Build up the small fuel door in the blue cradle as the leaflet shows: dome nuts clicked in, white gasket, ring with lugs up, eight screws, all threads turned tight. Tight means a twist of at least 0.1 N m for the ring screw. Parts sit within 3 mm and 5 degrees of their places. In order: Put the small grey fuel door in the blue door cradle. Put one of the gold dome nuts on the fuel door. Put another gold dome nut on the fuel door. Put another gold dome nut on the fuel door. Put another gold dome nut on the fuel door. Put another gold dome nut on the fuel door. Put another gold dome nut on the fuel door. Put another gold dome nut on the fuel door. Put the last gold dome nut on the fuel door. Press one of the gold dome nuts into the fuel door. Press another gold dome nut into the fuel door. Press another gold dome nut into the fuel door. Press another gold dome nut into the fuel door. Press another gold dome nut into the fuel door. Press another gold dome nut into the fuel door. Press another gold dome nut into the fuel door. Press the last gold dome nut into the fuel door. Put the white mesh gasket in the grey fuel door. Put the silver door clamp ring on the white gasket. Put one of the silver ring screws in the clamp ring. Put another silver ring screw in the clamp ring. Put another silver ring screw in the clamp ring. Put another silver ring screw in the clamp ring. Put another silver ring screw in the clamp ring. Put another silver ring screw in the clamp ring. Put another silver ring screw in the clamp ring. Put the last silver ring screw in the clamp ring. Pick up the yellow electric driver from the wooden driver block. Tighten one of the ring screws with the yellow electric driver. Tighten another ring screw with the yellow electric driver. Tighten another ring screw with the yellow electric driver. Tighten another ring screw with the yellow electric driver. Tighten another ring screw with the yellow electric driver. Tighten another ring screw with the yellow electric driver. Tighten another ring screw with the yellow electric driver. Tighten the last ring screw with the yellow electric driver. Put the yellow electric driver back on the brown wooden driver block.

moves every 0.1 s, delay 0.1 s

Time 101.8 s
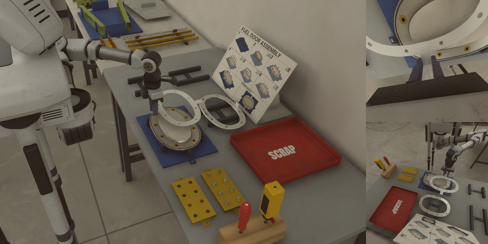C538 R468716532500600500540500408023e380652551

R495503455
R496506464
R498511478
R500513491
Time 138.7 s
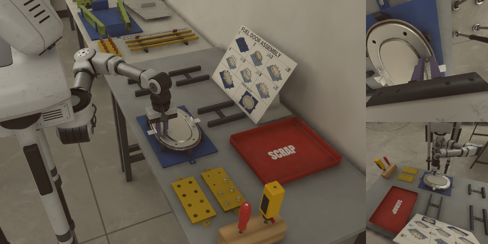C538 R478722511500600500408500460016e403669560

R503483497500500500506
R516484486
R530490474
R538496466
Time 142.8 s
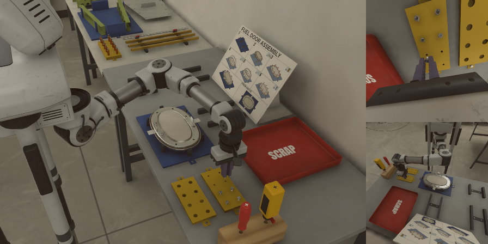C538 R536719462500600500408500460010e477660530

R484482538
R480493547
R480498549
R480501549
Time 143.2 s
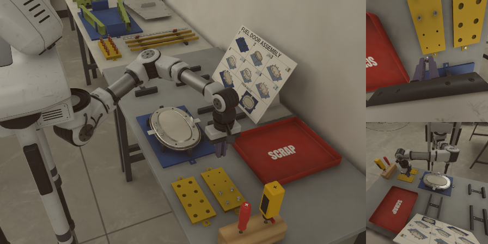C538 R529712478501600500409500460010e463658542

R480501549
R479500549
R479500549
R480500549
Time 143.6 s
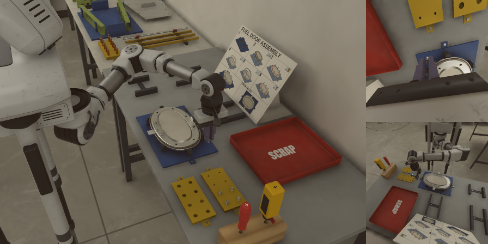C538 R520712499500600500408500460010e445660552

R480500549
R480500549
R480500549
R480500549
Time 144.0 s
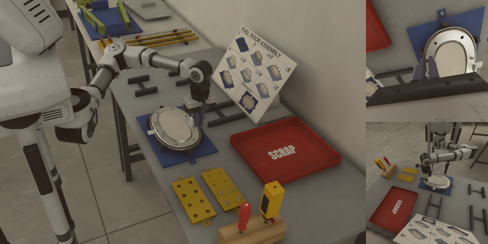C538 R511712520500600500408500460010e428662558

R480501548
R482503543
R485506536
R491512522
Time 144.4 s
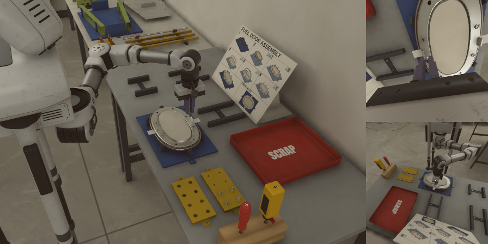C538 R503713539500600500408500460010e415664560

R496515508
R500511501
hold
hold
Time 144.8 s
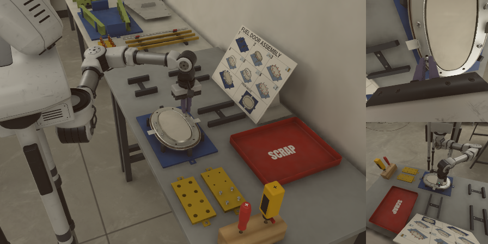C538 R501717543500600500408500460010e414667560

hold
R500501500
R500503500
R500505500
R501506500e500507501
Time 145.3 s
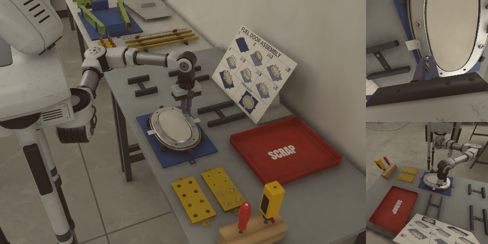C538 R501719543500600500408500460010e414667560

R501506500
R500506500
R500505500
R500505500
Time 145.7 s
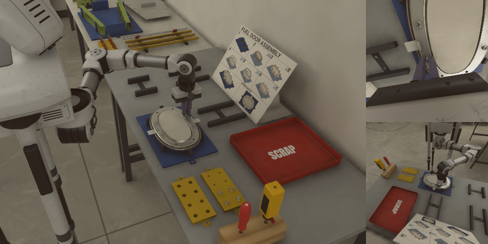C538 R501721543500600500408500460010e414669561

R500504500
hold
R500501501
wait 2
R500501501500500500510
R500501501500500500506
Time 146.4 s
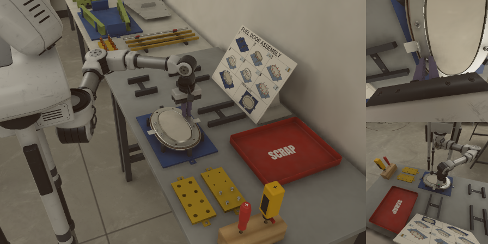C538 R501722543500600500408500460010e414670561

hold
hold
hold
hold
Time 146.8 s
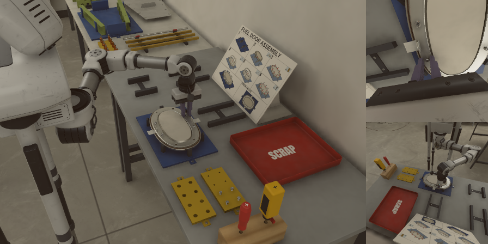C538 R501722543500600500408500460016e414670561

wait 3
R501490498
R502482494500500500506
R506483478
R511490461
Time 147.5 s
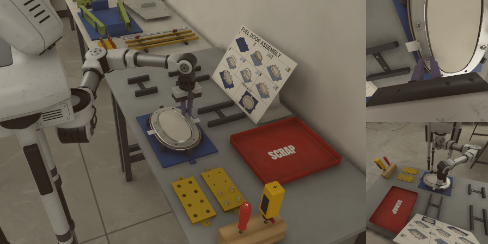C538 R502717541500600500409500459016e416667560

R515496452
R515499449
R515500448
R515500448
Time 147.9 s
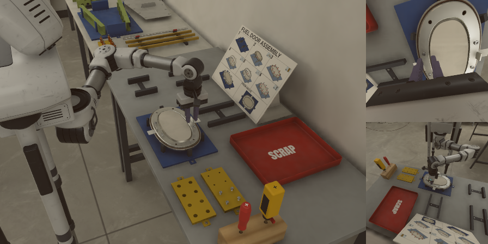C538 R508716520500600500408500460022e429664558

R515500448
R515500448
R515500448
R516500449
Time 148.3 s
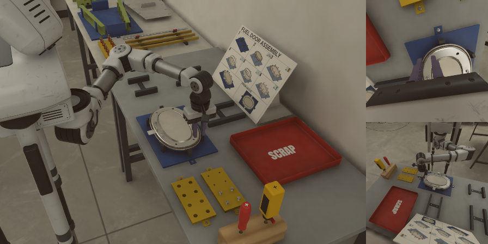C538 R515716498500600500408500460022e446661552

R516500449
R515500448e541499475
R515500448
R515500449
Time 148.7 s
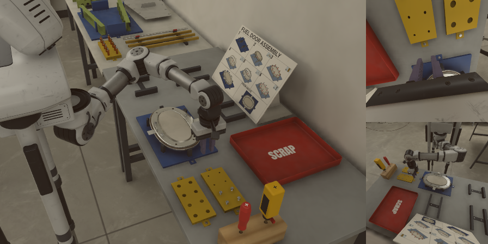C538 R522716476500600500409500460022e464660541

R515500449
R514501449
R513506454
R511511462
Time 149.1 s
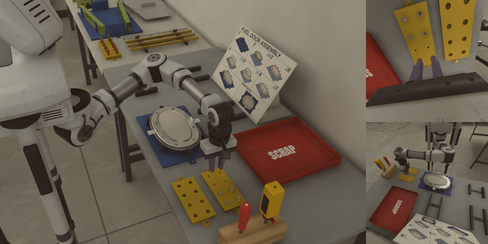C538 R528716454500600500408500460022e479659526

R507516477
R503519491
R501513498
hold
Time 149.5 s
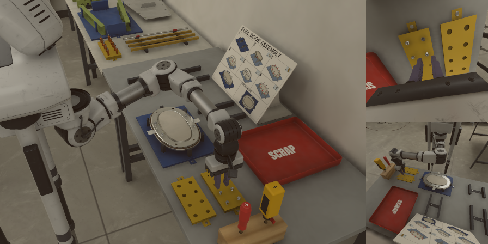C538 R531723446500600500409500460022e483662522

hold
hold
R500508501
R500515501
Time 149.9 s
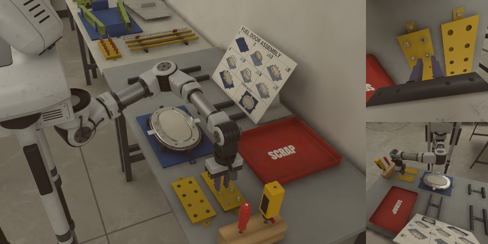C538 R531724446500600500408500460022e483663522

R500516501
R500513500
R500507500
hold
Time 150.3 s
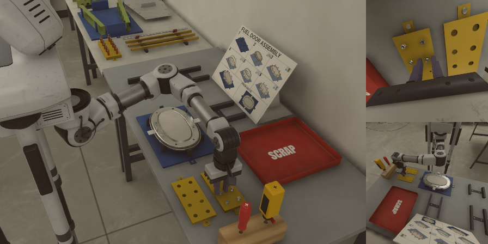C538 R531730446500600500408500460022e484665522

R500500500
R500500500500500500486
hold
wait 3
R500500500500500500496
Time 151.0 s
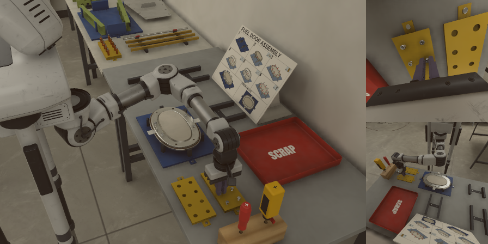C538 R531730446500600500408500460010e484665522

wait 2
R500489500
R500477501
R498463504
R494457509
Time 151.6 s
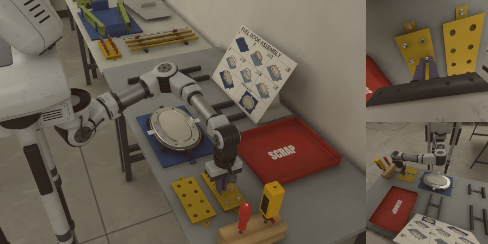C538 R531723447500600500408500460010e482661523

R485467524
R477484539
R473496547e464502539
R472499548e461505538
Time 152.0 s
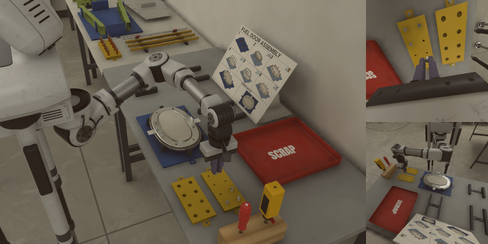C538 R524712459501600500408501460010e471657535

R472501548
R472501549
R472500549
R472500548
